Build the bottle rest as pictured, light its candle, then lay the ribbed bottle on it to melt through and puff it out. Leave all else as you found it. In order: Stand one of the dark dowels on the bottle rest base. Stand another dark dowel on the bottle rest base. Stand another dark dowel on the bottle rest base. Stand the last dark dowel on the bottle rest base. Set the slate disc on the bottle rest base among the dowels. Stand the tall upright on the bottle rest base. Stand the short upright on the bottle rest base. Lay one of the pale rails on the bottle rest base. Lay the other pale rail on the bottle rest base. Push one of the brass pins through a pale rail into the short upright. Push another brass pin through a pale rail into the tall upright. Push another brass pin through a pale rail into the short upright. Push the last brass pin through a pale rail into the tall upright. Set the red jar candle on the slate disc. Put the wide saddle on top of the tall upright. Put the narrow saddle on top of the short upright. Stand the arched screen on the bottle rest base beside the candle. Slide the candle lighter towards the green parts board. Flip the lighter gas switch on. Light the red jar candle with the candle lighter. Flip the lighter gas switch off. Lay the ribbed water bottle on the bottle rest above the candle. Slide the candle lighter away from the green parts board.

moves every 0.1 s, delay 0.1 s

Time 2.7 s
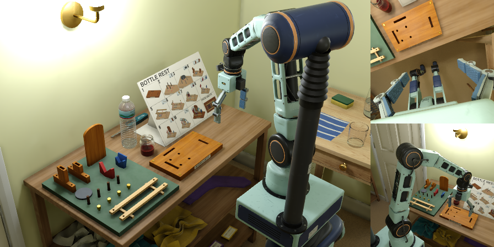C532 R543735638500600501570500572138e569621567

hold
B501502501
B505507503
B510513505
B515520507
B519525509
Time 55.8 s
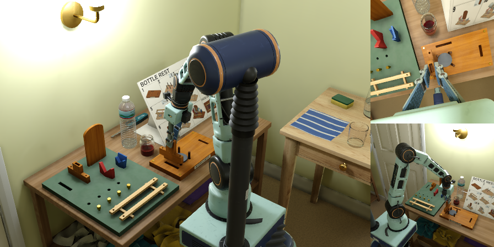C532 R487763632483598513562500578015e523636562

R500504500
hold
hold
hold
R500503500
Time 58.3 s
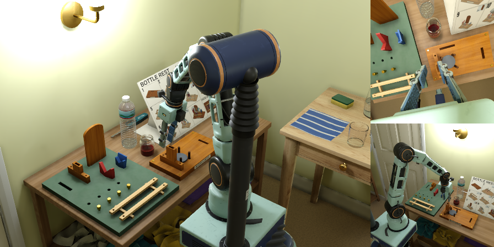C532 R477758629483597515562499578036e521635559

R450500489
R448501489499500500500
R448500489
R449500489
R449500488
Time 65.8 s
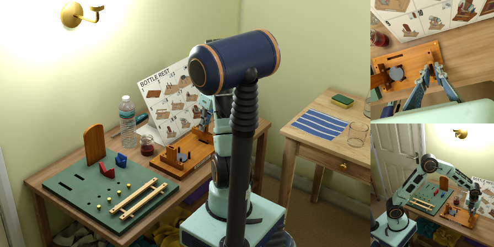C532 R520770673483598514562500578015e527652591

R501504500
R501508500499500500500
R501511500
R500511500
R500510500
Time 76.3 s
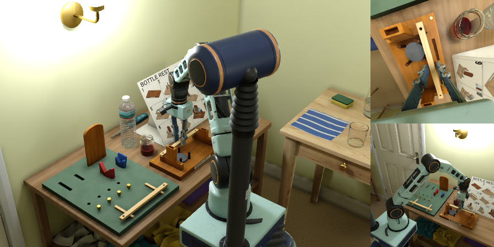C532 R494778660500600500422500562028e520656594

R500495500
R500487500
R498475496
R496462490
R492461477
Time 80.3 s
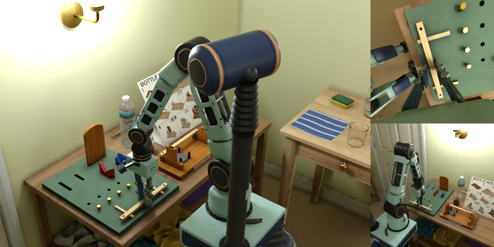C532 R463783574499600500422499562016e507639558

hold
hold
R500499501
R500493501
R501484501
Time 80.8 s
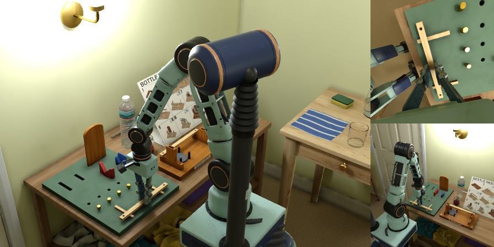C532 R463782575499600500422499563015e508638558

R508474505
R517469511
R528475518
R537486525
R541495528
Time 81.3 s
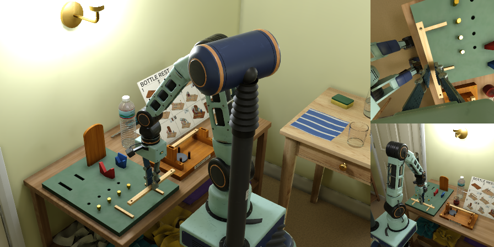C532 R474769582499600500422499562015e522633549

R542499529
R541501531
R539501534
R535500538
R530500541
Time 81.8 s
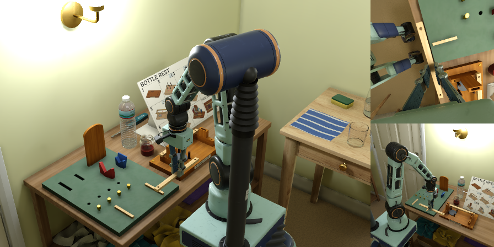C532 R496769600499600500422499562015e527633552

R525500546
R520500547
R516500549
R512501550
R510501550
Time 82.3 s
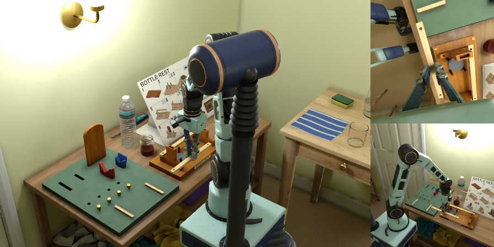C532 R507769627499600500422500562015e527638568

R510501548
R508504540
R506508530
R504511517
R501511506
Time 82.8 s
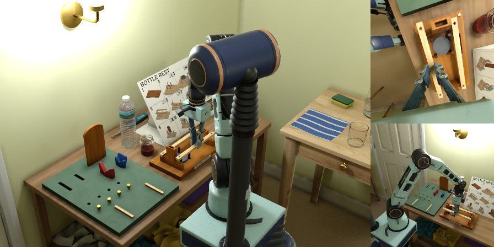C532 R511773646499600500422500562015e528645582

R500506501
R500502500
hold
hold
R500504499
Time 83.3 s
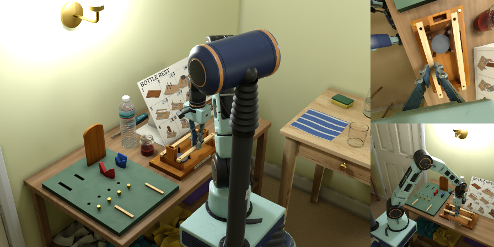C532 R511774647499600501422499562015e527646583

R500508499
R500509500
R500507500
R500504500
hold
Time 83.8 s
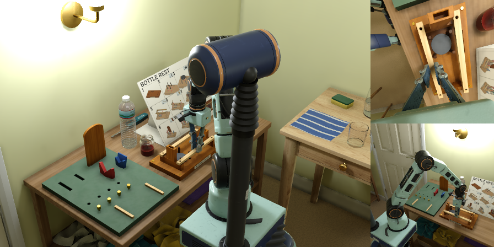C532 R511778646499600501422499562016e527647585

hold
R500501500500500500512
hold
hold
hold
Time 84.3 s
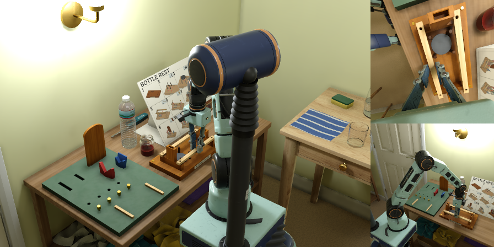C532 R511778646499600500422499562028e527647585

hold
hold
R500496500
R500488500
R497475497500502500500
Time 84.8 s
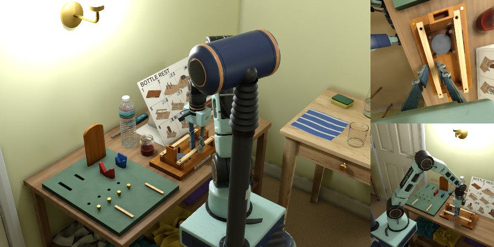C532 R511776646499600501422499562028e527646583

R492462493500506500500
R485462488500510500500
R478472483499515500500
R474485480499518500503
R473493479499518500500
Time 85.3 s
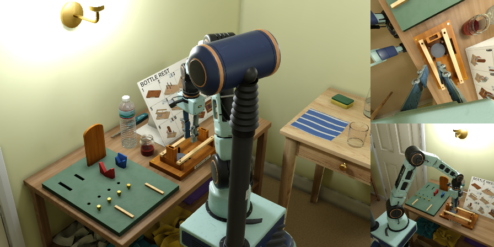C532 R502760639499600501438499578028e525639570

R473498479500518500500
R473500480500519500500
R473500480499519500500
R473500479499519500500
R473500479500519500500
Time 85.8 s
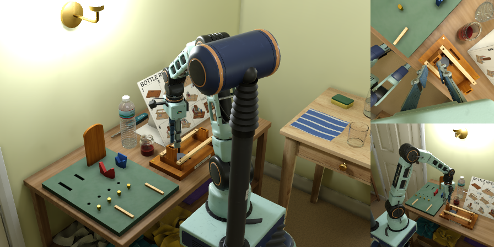C532 R487759627500600500469500595031e520637564

R473500479500518500500
R473500480499518500500
R473500480499519501500
R473500480500519501500
R473500479500518500500
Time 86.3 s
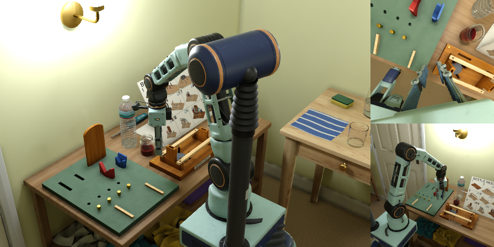C532 R472759616500600500505500600031e515637560

R473500479500518500500
R473500480500519500500
R474500480500519501500
R474502480499519501500
R473507479499519500500
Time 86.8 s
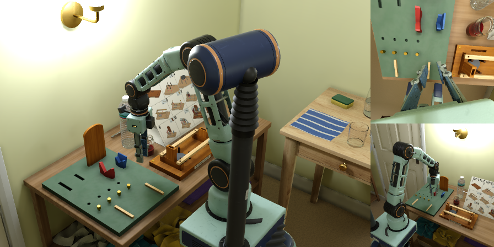C532 R457759604499600500540500592031e510637557

R473515480500518500500
R477523483500516501500
R484531488500511501500
R490531493500507500500
R495523496
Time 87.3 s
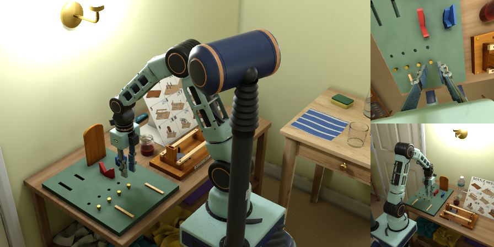C532 R446773596500600500562500579031e498642559

R499512499500501501500
hold
hold
hold
R500504500
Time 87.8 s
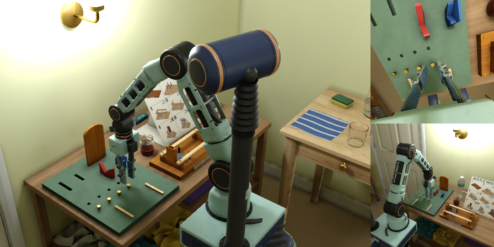C532 R446776596499600500562500578031e497643560

R500509500
R500515500
R500517500
R501514500
R501509500
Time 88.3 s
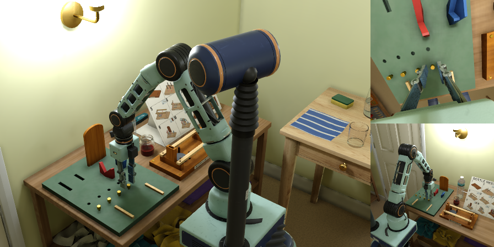C532 R446783596499600500562500578031e493646563

hold
hold
R500500500500500500469
hold
hold
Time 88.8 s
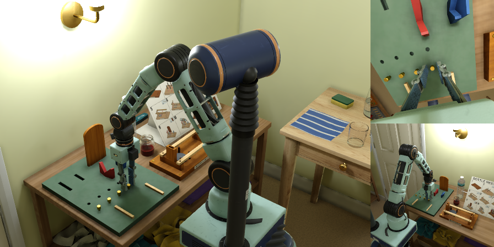C532 R446784596499600500562500578020e493647563

hold
hold
hold
R500499500
R500492500
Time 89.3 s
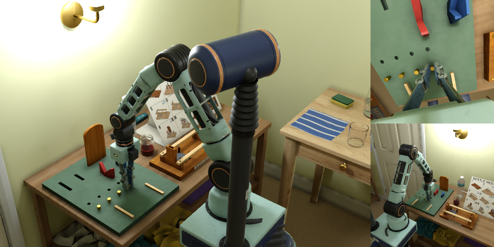C532 R446784596499600500562500578013e493647563

R500483501
R502469503
R505459507
R512458516
R519464525
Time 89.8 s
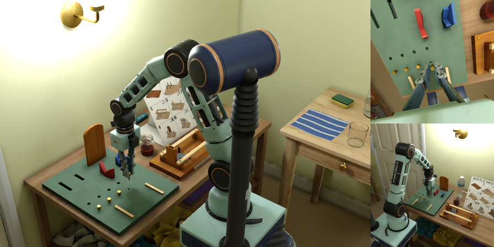C532 R449767600499600500562500578013e502640558

R525477533
R529488539
R530495542
R531499541
R531500541
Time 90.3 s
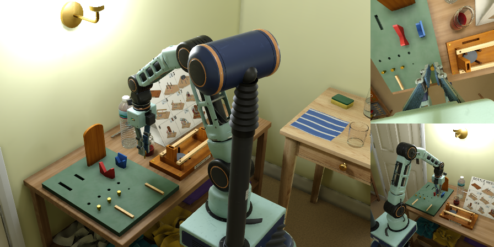C532 R464759621499600500562501578013e509640564

R531501541
R531501542
R531500542
R530500541
R531500541
